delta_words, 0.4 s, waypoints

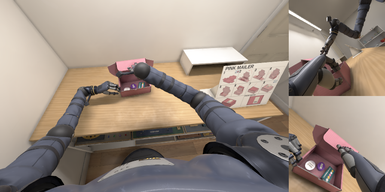R -52 452 464, -3 99 17, -19 -17 97, 30, tips 56 104 74, 27 141 99, 5 157 97, -18 143 100, -40 123 85. L -191 545 427, 78 61 16, -60 79 -12, 22, tips 15 -28 125, 24 -66 125, 7 -66 125, -10 -40 66, -21 -39 60. Base. Head -10 55. Camera 1413, 0 81 58, 100 0 0

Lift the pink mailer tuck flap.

R right 16 up 10 near 39 tipnear 2 close 4t500500500i500502498m499489513r500502497l500499500 L left 1 down 5 tipnear 1 close 15t500499500i500501500m499509498r500500500l500501500 B500500500
